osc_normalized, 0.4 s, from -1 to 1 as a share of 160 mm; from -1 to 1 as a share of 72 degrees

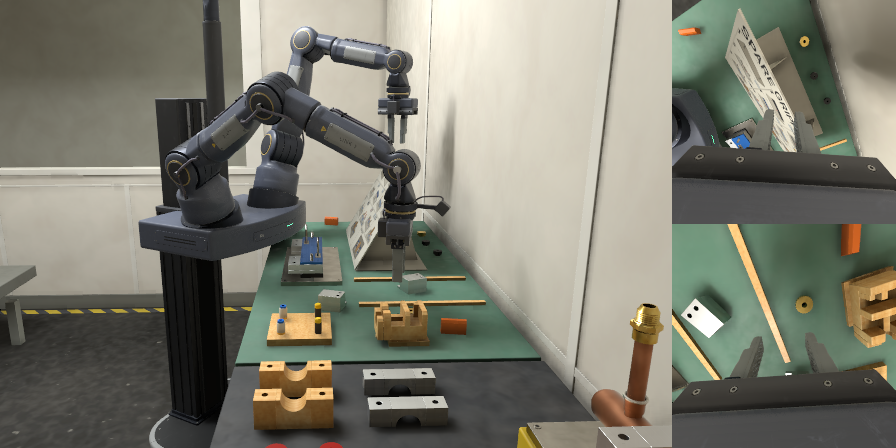R 630 -210 86, 0 0 -100, 29 -96 0, 53. L 418 295 322, 0 0 -100, 100 -1 0, 25. Base. Camera 1016 -1212 449, -46 86 -24, 88 47 0

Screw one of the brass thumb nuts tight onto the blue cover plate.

[0.208, -0.133, -0.037, 0.001, 0.000, 0.152, 0.05, 0.000, 0.000, 0.000, 0.000, 0.000, 0.000, 0.55, 0.000, 0.000, 0.000]
